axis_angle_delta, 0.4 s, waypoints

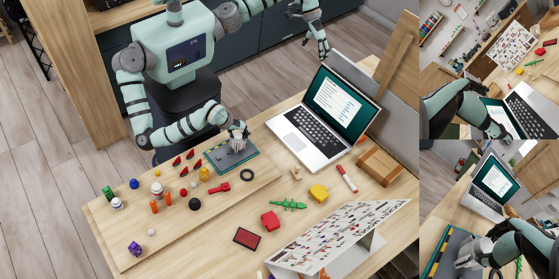R 431 14 122, 1 2 -100, 47 88 3, 29, tips 14 19 104, 17 61 105, 3 60 105. L 437 340 405, 0 0 -100, -100 0 0, 81, tips 13 10 103, 18 -89 104, 3 -90 105. Base. Camera 1097 -550 1254, -51 32 -80, 56 83 -2

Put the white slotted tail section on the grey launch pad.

right position: -0.1 -0.1 -0.7; gripper: 1.4; thumb: 0.0 1.5 -0.4; index: -0.1 -1.1 -0.3; middle: 0.0 -0.4 -0.1
left position: 0.0 0.0 0.0; rotation: 1.00 0.01 -0.01 0.1
base: 0.0 0.0 0.0
